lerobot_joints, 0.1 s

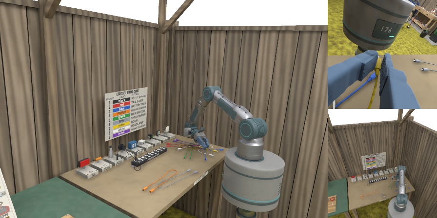R joints 29 63 87 6 98 -4, 367 -159 931, -76 54 -36, 54 83 12, 10. Torso joints 257. Base. Camera -196 1503 1619, 48 -85 -23, -87 -50 5
{"j1.pos": 29.2, "j2.pos": 63.4, "j3.pos": 87.2, "j4.pos": 5.9, "j5.pos": 98.0, "j6.pos": -4.2, "grip.pos": 11, "t1.pos": 257.4, "forward.pos": 0.0, "left.pos": 0.0, "turn_left.pos": 0.0}

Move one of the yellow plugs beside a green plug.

{"j1.pos": 29.4, "j2.pos": 64.7, "j3.pos": 88.1, "j4.pos": 15.2, "j5.pos": 95.0, "j6.pos": -0.4, "grip.pos": 6, "t1.pos": 257.3, "forward.pos": -0.1, "left.pos": 0.1, "turn_left.pos": 0.0}
